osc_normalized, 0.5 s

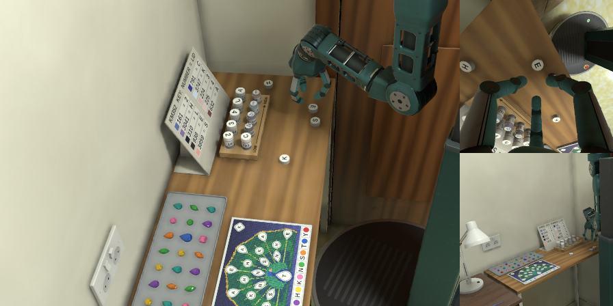R 356 -98 77, 0 1 -100, -72 70 1, 38, tips 0 -27 152, 24 14 152, -24 14 152. Base. Camera -205 1067 1258, 40 -55 -74, -86 -51 -9

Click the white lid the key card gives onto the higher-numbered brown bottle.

[-0.038, -0.101, -0.201, 0.007, -0.008, -0.057, 0.48, 0.000, 0.000, 0.000, 0.000, 0.000, 0.000, 0.000, 0.000, 0.000, 0.000, 0.000, 0.000]
